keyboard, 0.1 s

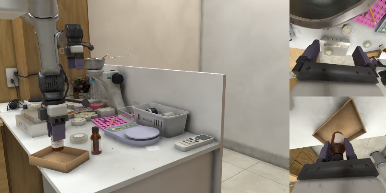R -291 269 773, 0 100 0, 61 0 -80, 37. L -351 85 1269, 0 100 0, 61 0 -79, 94. Camera 364, 0 19 98, 100 2 0

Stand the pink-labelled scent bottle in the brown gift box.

R> x3
